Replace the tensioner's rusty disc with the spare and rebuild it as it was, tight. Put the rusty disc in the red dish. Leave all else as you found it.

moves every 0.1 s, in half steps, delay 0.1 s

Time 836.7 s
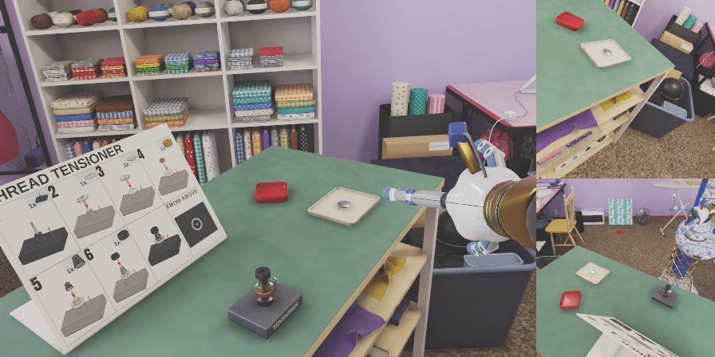C525 R557575388495538592599513500142t500418647i571541647m429541647e624504314

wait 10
R496498502t500506500i495497500m505497500
R494496503t500512500i490494500m510494500
Rt500511500i490494500m510494500
Rt500509499i491495499m509495499
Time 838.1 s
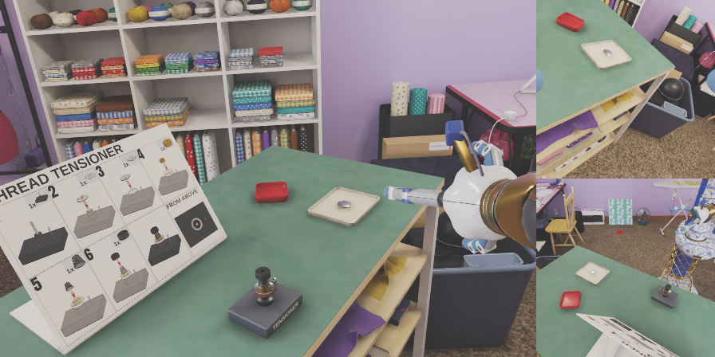C525 R556574388495538592599513500130t500427647i563536647m437536647e624504315

Rt500506500i491495500m509495500
Rt500505500i490495500m510495500
Rt500506500i490494500m510494500
Rt500507500i490494500m510494500 B503498500
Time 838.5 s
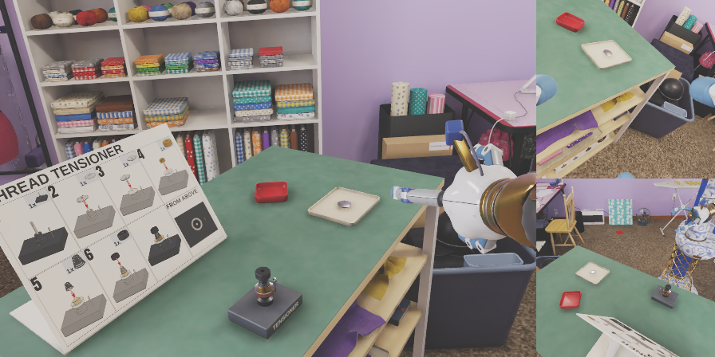C525 R556574388495538592599513500107t500435647i552530647m448530647e624504315

Rt500508500i490494500m510494500 B509493500
Rt500508500i490494499m510494499 B517487500
Rt500508500i490494495m510494495 B525481500
Rt500508500i490494491m510494491 B532476500
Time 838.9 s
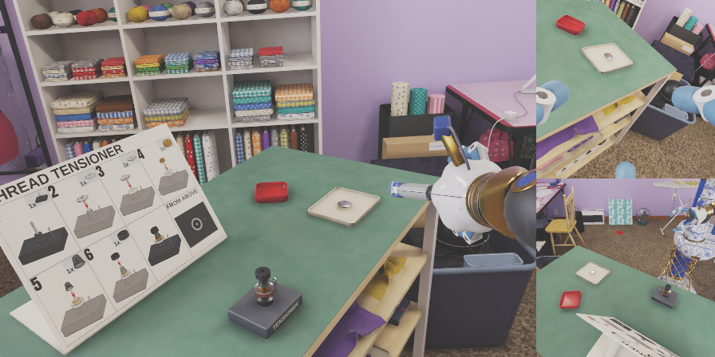C525 R553574394495538592599513500082t500445647i540523646m460523646e622504319

Rt500508500i489494487m511494487 B537472500
Rt500510496i491495490m509495490 B542469500
Rt500512492i496498495m504498495 B545467500
Rt500512489i498499498m502499498 B547465500
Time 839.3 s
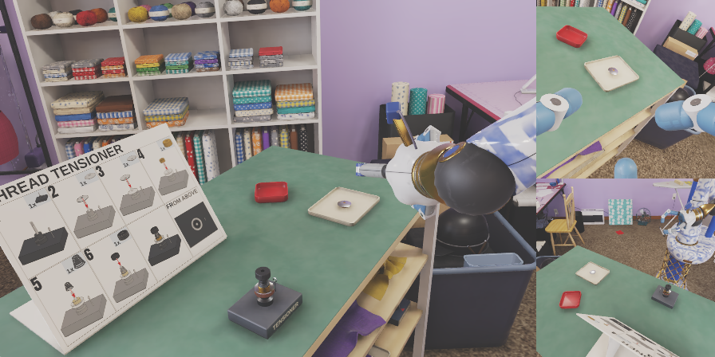C525 R541574415495538592599513500053t500459643i527516633m473516633e609504342

Rt500512490i498499499m502499499 B547465500
Rt500512497i490494495m510494495 B546465500
Rt500498501i500499500m500499500 B544467500
Rt500499498i502501501m498501501 B539470500
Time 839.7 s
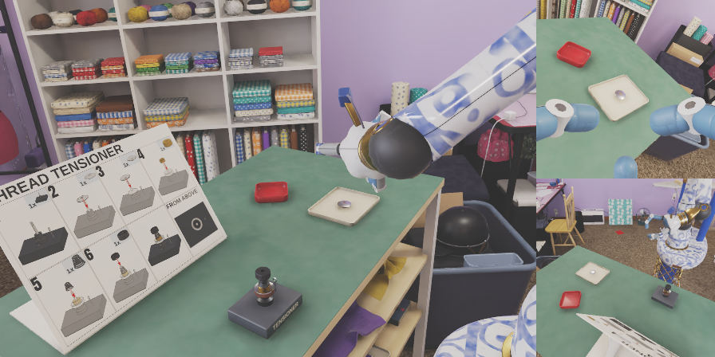C525 R531574436495538592599512500036t500472635i522513630m478513630e600504359

Rt500499496 B534474500
Rt500505498i493496497m507496497 B529478500
Rt500497502i501501501m499501501 B523483500
Rt500499500i502501501m498501501 B515489500
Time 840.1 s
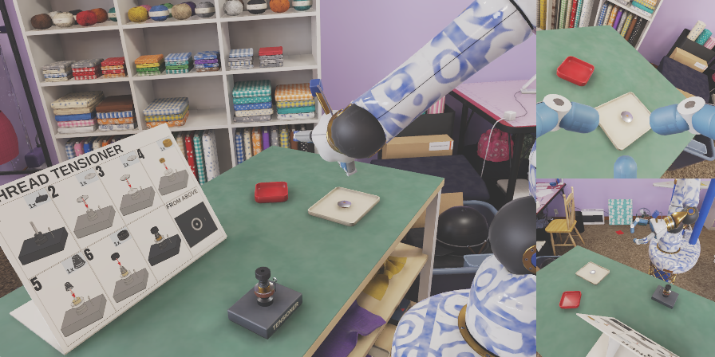C525 R523574452495538592599512500037t500471633i522513631m478513631e592504377

Rt500499499 B507495500
hold
Rt500501499
hold
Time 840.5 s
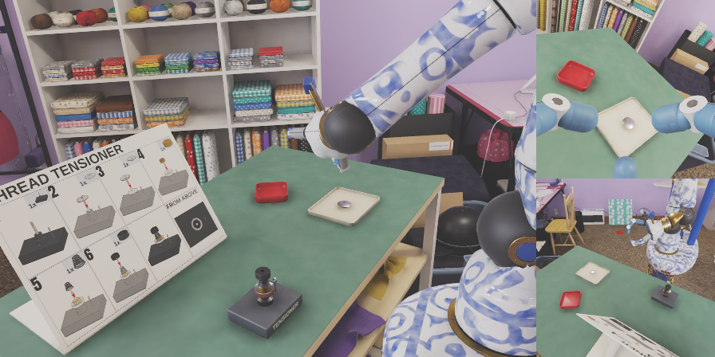C525 R521574455495538592599513500044t500469633i526515633m474515633e589504381

hold
hold
R500500500500502502500
R500502500497504508500
R500502498497506514500
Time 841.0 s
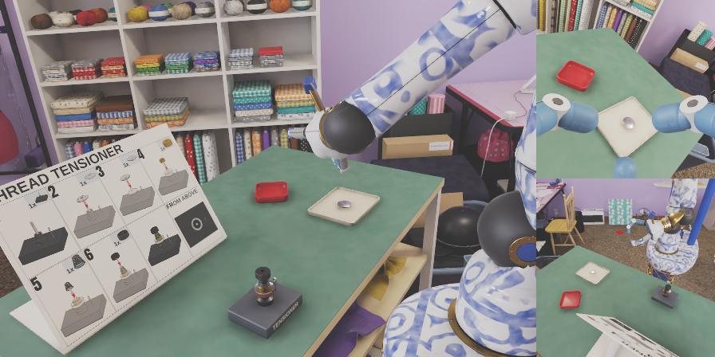C525 R521574455495538592599514499044t500470632i526515633m474515633e589504381

R502504498496510520500
R500506496494512526500
R500508496493516532500
R500508496491520537500
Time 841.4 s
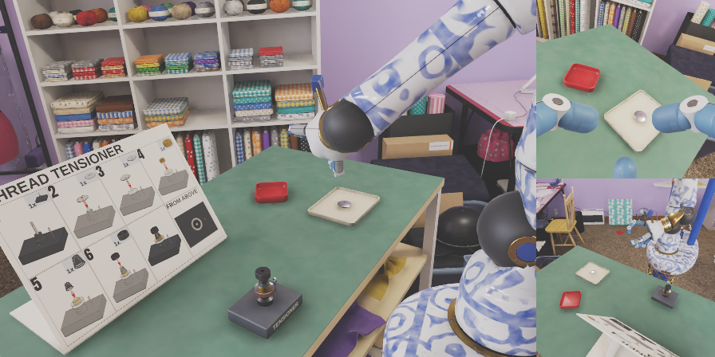C525 R521575454496541591595530491044t500470632i526515633m474515633e589504381

R501510494490524543500
R501510492490528549500
R499510492489532555500e501500508
R499512492487536559500e501500510
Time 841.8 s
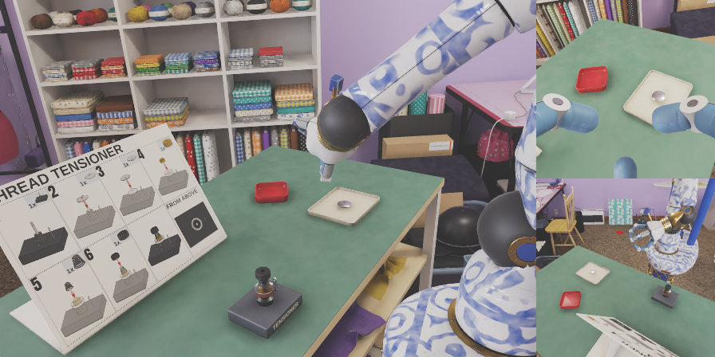C525 R521578452498548588571562467044t500470632i526515633m474515633e589504382

R499516490486540563500e499500506
R497514486486544565500e500500504
R495514484484548569500e500500504
R495516484483554573500e499500506
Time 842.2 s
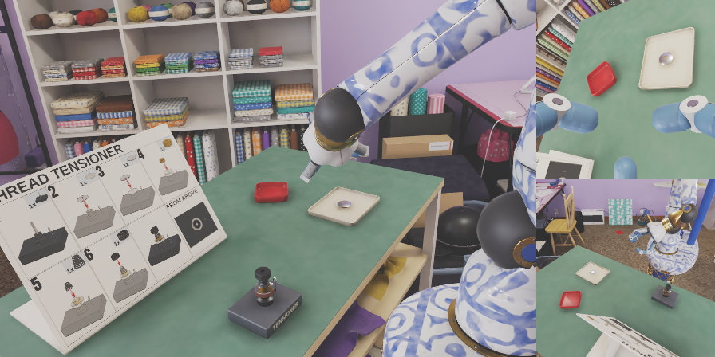C525 R521581449500557582526579445044t500470632i526515633m474515633e589504383

R494516481483558573500e497500506
R492514481483562575500e498500504
R490514479483566575500e500500504
R488514477481570575500e499502506
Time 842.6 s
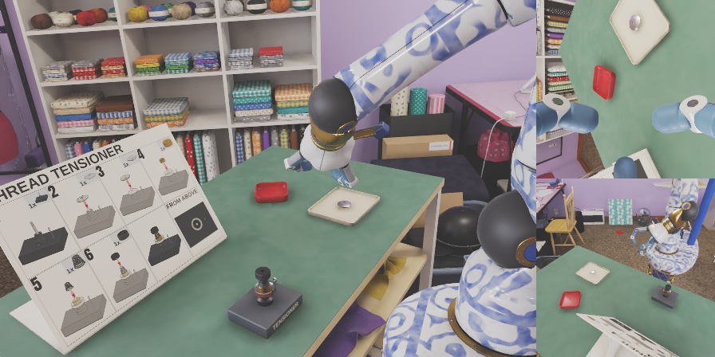C525 R519585445500567574456566440044t500470632i526515633m474515633e589504384

R486514475481574575500e499500506
R486512475481578575500e499500506
R484512472479582572500e499500506
R482510472478584570500e499500506
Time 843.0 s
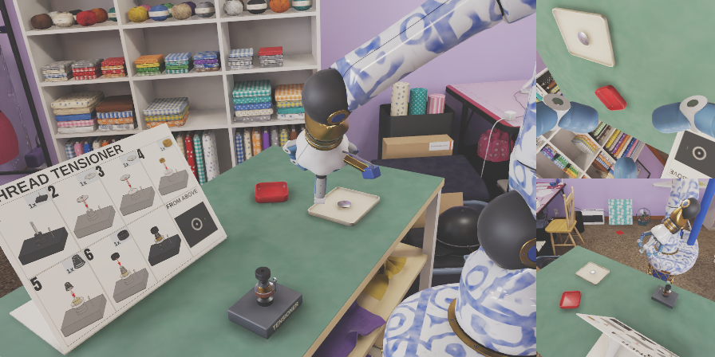C525 R516588439499578563405518476044t500470632i526515633m474515633e589504385

R480508472478586566500e500500504
R481508470476588564500e500500504
R479506468477590560500e499500506
R477502468477588556500e499500506
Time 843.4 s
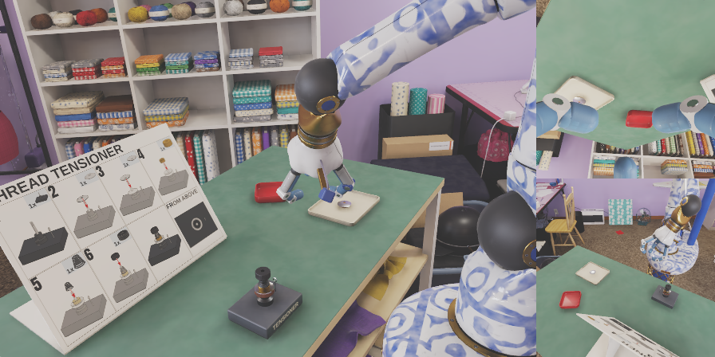C525 R511591431494587548419468550044t500470632i526515633m474515633e588504386

R477502470475588554500e500500504
R476500472473588550500e500500504
R476498472472588546500e499500506
R476498472472586542500e500500504
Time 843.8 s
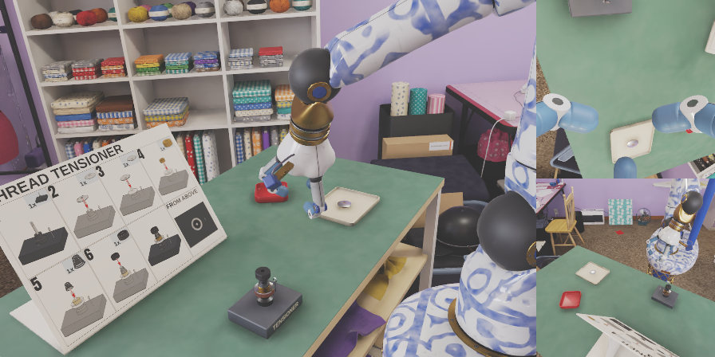C525 R506591424489593535484464592044t500470632i526515633m474515633e588504387

R476496472473582538500e500500504
R478494472473578532500e500500504
R478492474473576530500e500500504
R478492478474572526500e500500504
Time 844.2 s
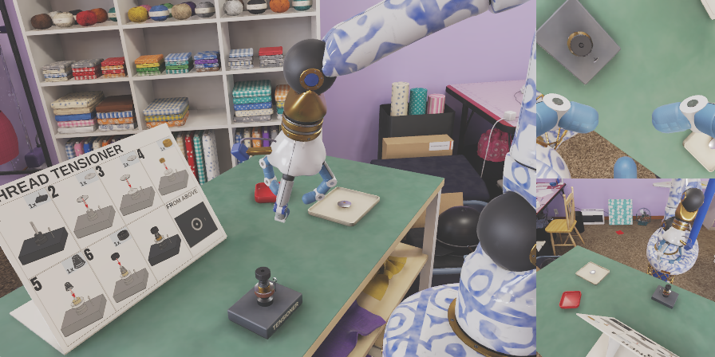C525 R501590418483595525541484590044t500470632i526515633m474515633e587504388

R480492478474568524500e500500504
R482492480476562520500e500500502
R484492482476556518500e500500502
R484492482479550514500e500500502
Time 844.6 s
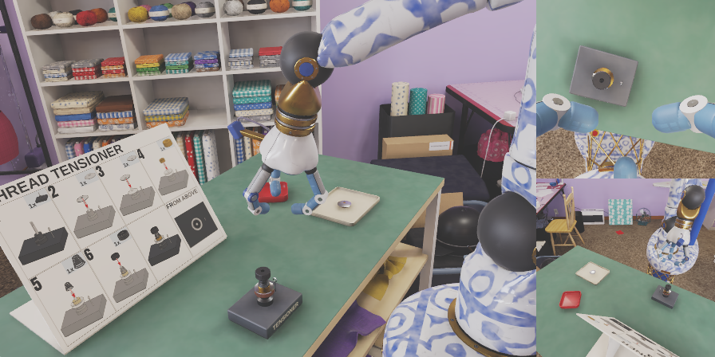C525 R497588413478596516580509559044t500470632i526515633m474515633e587504389

R485492485481546512500e500500504
R487494487483540511500e500500502
R489494489485532509500e500500502
R491494491487526507500
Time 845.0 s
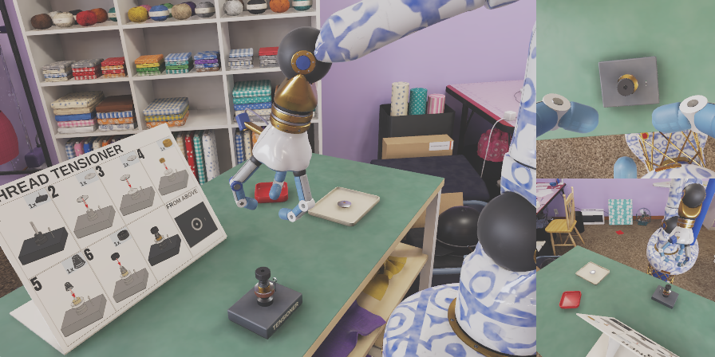C525 R493587409473596510593523527044t500470632i526515633m474515633e587504389

R494494495490520505500
R496496498494514501500
hold
R498500498498502500500
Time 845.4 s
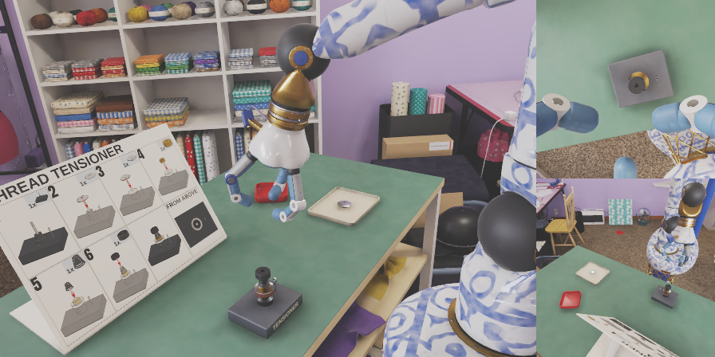C525 R492586408472596507595527513044t500470632i526515633m474515633e587504389

hold
hold
R500510502498504498500
R498520502497508494500
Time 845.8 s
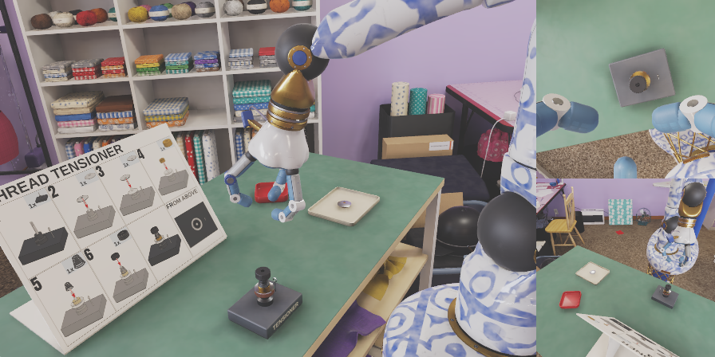C525 R492586408473596506596526511044t500470632i526515633m474515633e586504389

R494532503495514488500
R490542505493518483500
R490546505494520481500
R491546507494520481500
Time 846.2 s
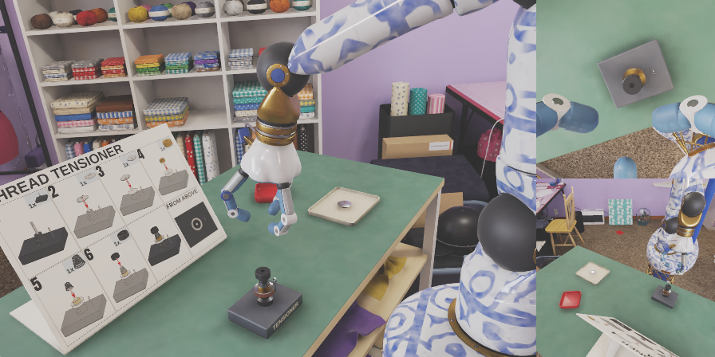C525 R491594409483598505599517500044t500470632i526515633m474515633e577504387

R491542505492520481500
R492540503491518483500
R494546503495514488500
R496554504499510492500
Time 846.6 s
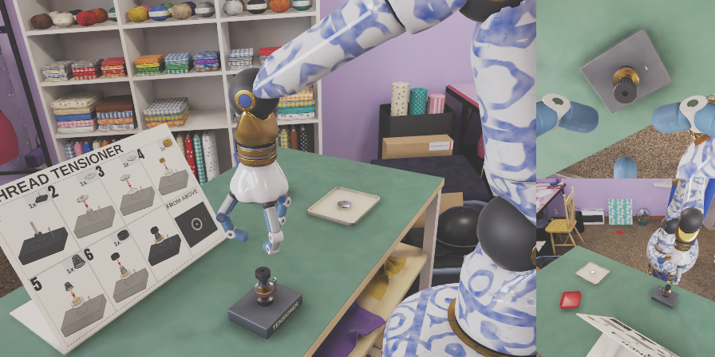C525 R489605410498600501599502484044t500470632i526515633m474515633e559507385

R498548504
R500536502
R500518500
hold
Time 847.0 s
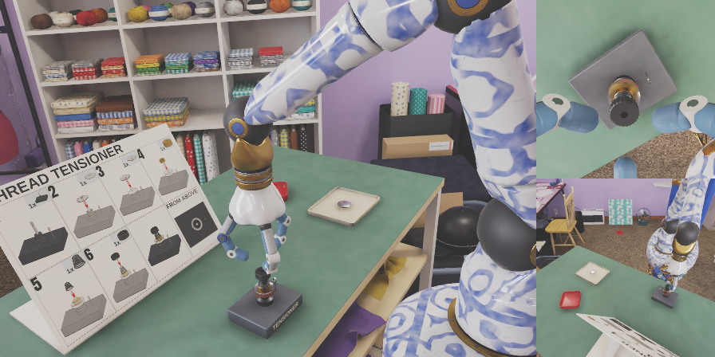C525 R489613410500600501598500482044t500470632i526515633m474515633e554508384

hold
hold
R502516500t500502500i499500500m501500500
R502534502498500500500t500506498i494497497m506497497
R500536502t500503500i498499500m502499500
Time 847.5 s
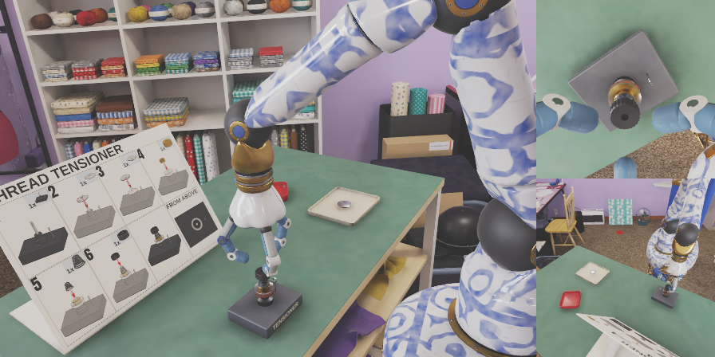C525 R489615410500600501598500482043t500470632i526515633m474515633e553509384

R500532502t500503499i496497498m504497498
R500518500t500508497i490494495m510494495
Rt500501500i498499500m502499500
Rt500504499i494497498m506497498
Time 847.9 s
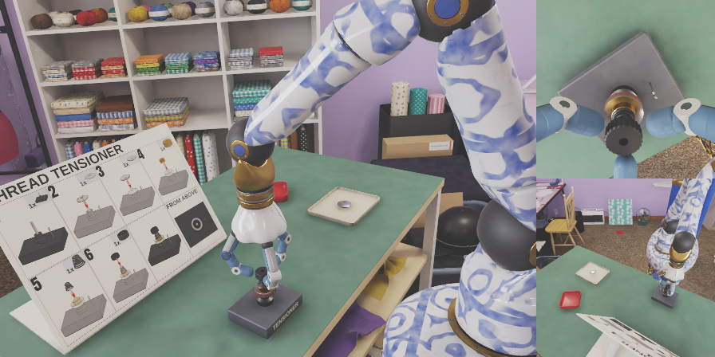C525 R489621410500600500598500482031t500476631i520511630m480511630e549510384

Rt500495503i506504504m495504504
Rt500500502i501501503m499501503
Rt500503502i499499503m497502503
Rt500506501m499500501
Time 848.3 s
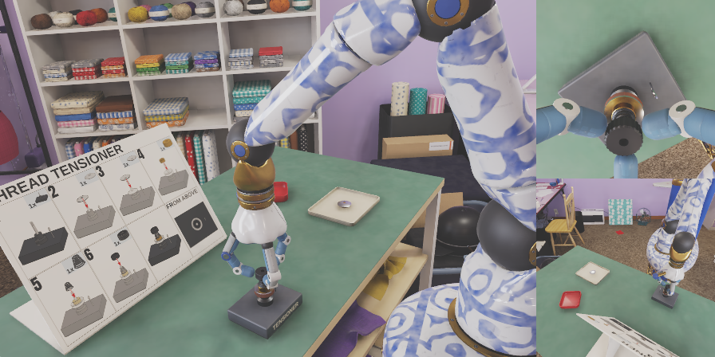C525 R489621410500600500598500482031t500476633i520512632m480512633e549510384

Rt500506500i496497500
Rt500500499i495497500
Rt500502498i497498498m503498498
Rt500507495i490495493m510494494
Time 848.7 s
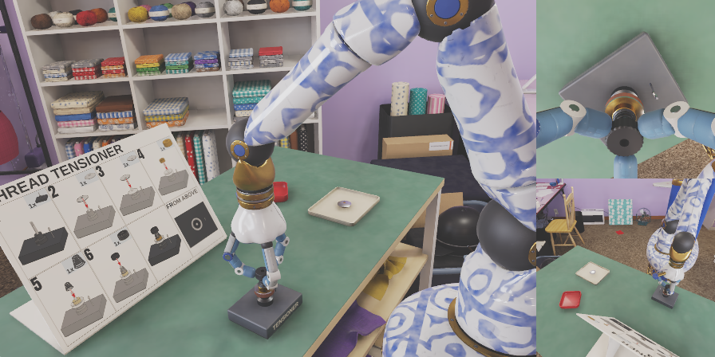C525 R489621411500600500598500482026t500479633i516509634m479512633e549510384

Rt500511493i488493490m514492491
Rt500508495i490494493m509495495
Rt500509495i489493492m509494494
hold
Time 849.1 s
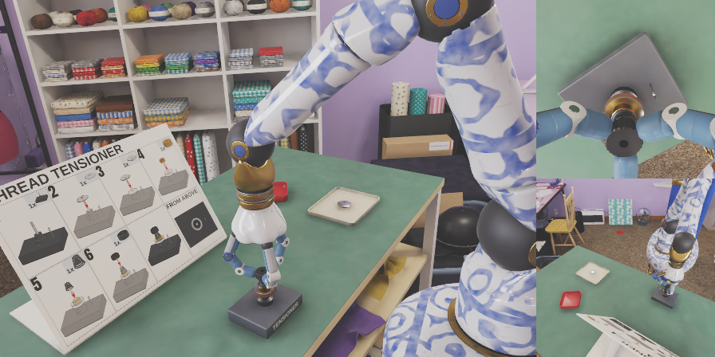C525 R489622411500600500598500482021t500481632i515509632m483510631e549510384

Rt500510494i488492491m511493493
Rt500512493i486491490m512492492
R502498498500498500500t500513492i485490488m514491490
R502500500500484500500
R500500500500468500500
R500500500500448500500
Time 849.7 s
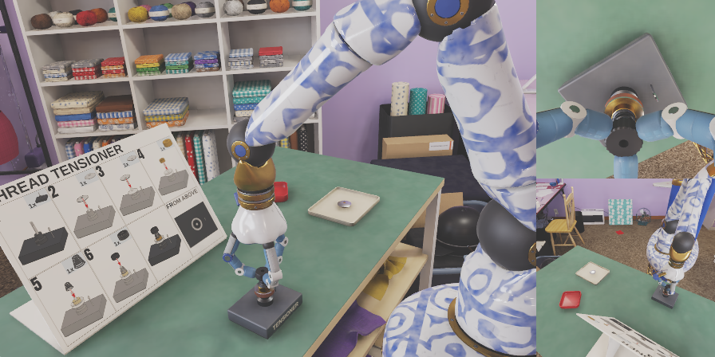C525 R489622411499600500600501490021t500481632i515509632m483510631e549510385

R500500500500432500500t500511493i487491490m512492492
R500502498500414498500t500510495i489492492m509493494
R500502498500400498500t500511493i487491490m511492492
R500502498498394500500t500512493i485490489m512491491
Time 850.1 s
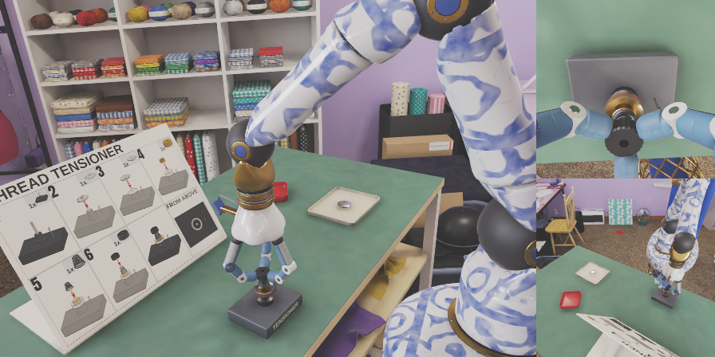C525 R488622411500600501589500545021t500481632i515509632m483510631e549510386

R500502498498394500500t500513492i485490488m513490490
R500502498500394498500
R500500498500392498500
R500500496498394500500
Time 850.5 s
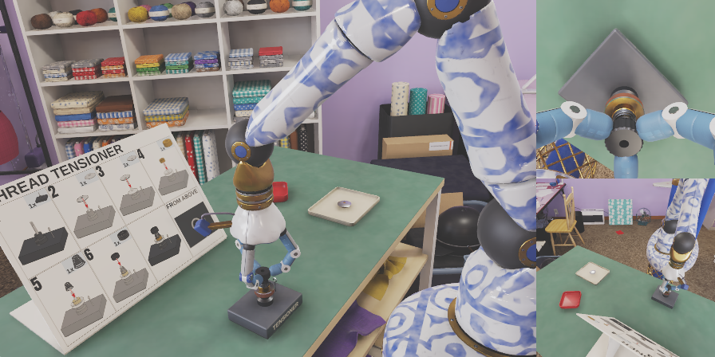C525 R488622411500600501529499596021t500481632i515509632m483510631e550510389

R502502496498394500500
R502502496500392500500
R502500496500394498500
R502500498498394498500
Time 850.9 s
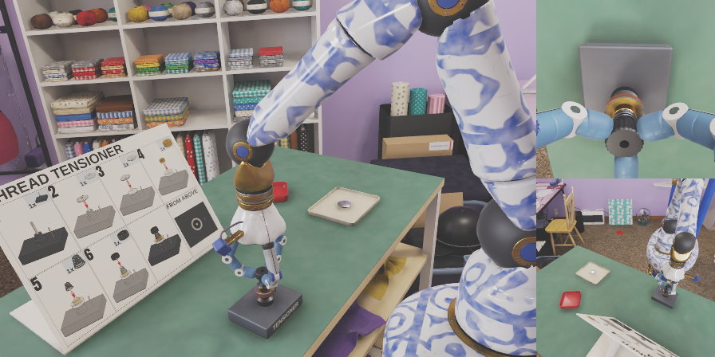C525 R488621410499600501450499587021t500481632i515509632m483510631e551510392

R502502498498394500500
R504502498500394500500
R504502498500392498500i486488488
R504500498498394498500
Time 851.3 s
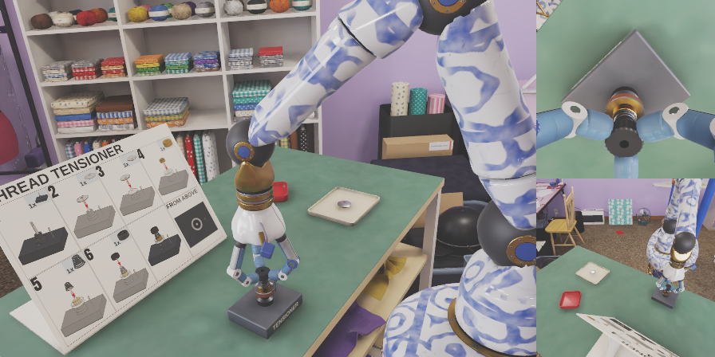C525 R488621410499600501403499523021t500481632i515509632m483510631e552510394

R504502498498394500500
R504502498500394500500
R504502498500394500500
R504500500500394498500
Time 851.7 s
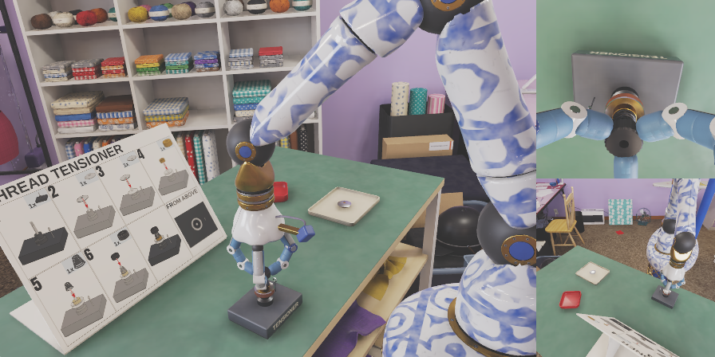C525 R488621410499600501416500445021t500481632i515509632m483510631e553510397

R504500500500394498500
R504502500498394500500
R504502500498394500500
R502500500500392498500
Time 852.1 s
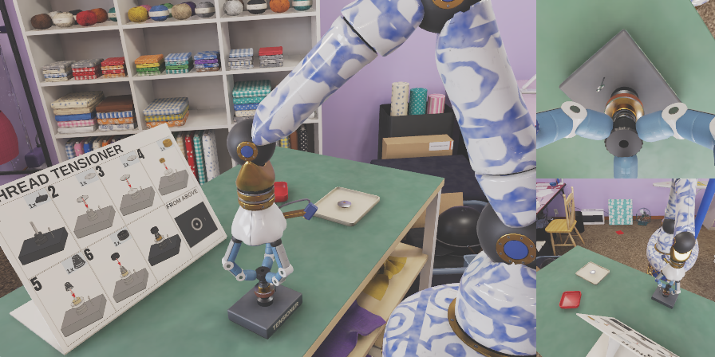C525 R489621410499600500482500402021t500481632i515509632m483510631e553510399

R502500500500394498500
R502500500498394500500
R502502502498394500500
R500500502498394500500
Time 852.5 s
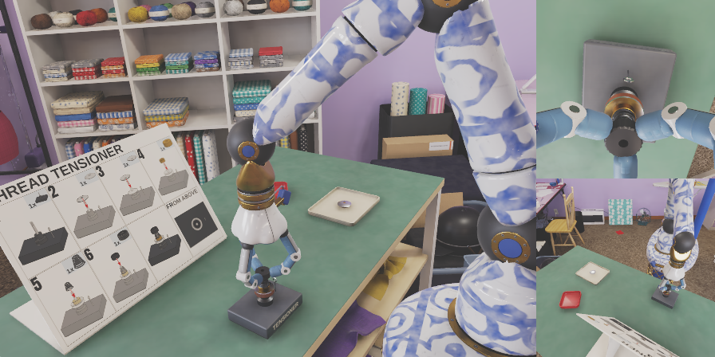C525 R489621410500600500567501426021t500481632i515508632m483510631e554511404

R500500500500400500500
R500500500500438500500
hold
Rt500511494i488490490m510490492
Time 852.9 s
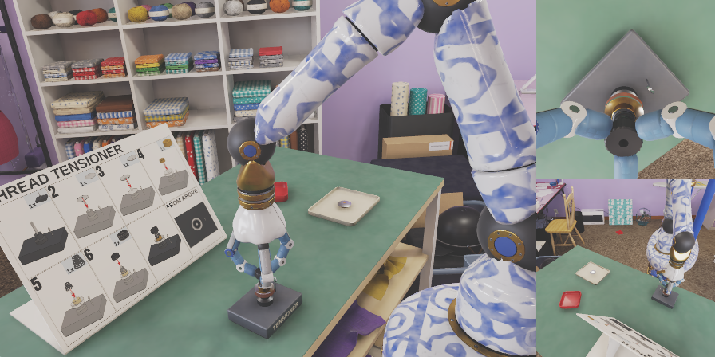C525 R489621411499600500594501465021t500481632i515508632m484510631e555511406

R500500500500500500500t500509495i491491492m507492494
hold
Rt500507496i493493495m506494496
R500502498498502498500t500503499i497498499m502498499
R500502498498512498500t500499500i500501500m500501500
R500500498500552498500t500499500i501501500m499501500
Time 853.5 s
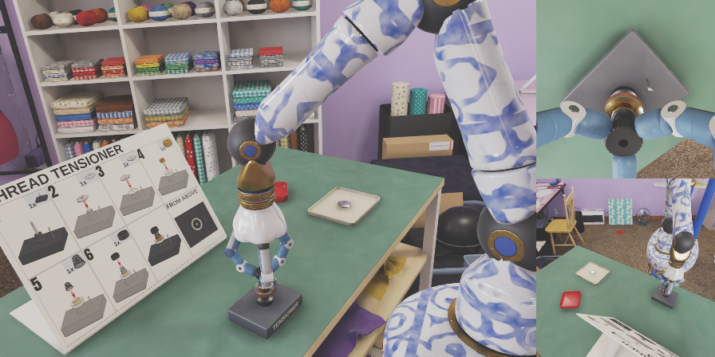C525 R489621410500600500593500463022t500480633i516508632m483509631e555511406

R500500498502594498500t500498500i501501500m498501500
R500500498502614498500t500498500i501502500m498501500
R500500500502616500500
R500500500502616500500i500501499m501500500
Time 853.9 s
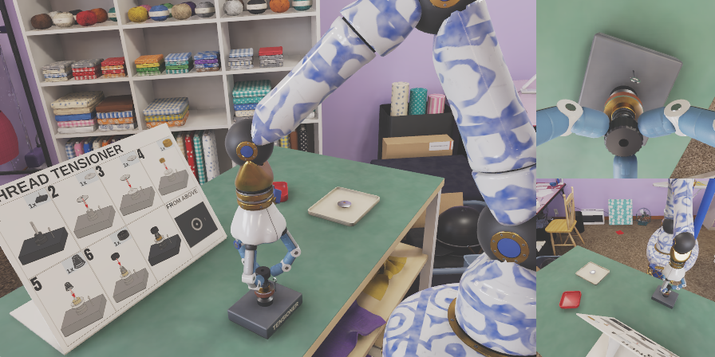C525 R489621410501600500557500418026t500478633i518509633m481510631e554511403

R500500500502616500500i502501500m500500501
R498498500502618500500i502501500
R498498500502616500500
R498500500502616500500i501501500m499500501
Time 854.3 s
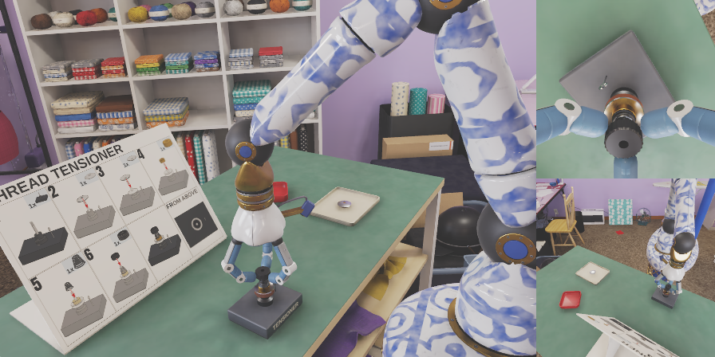C525 R489621410500600500472500404028t500477633i519510632m481511632e553510400

R500500500500616500500
R500500502500616500500
R500500502502616500500
R500500500502616498500m500501500
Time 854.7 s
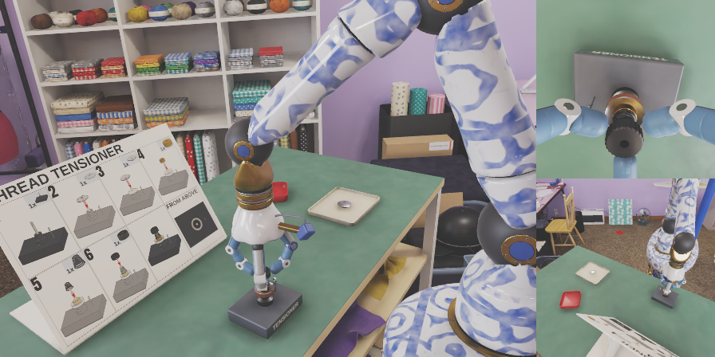C525 R488621410500600500404500472030t500477633i520511632m480511633e552510396

R500498500502616500500
R500498502502616500500
R500500502502616500500
R500500500502616500500
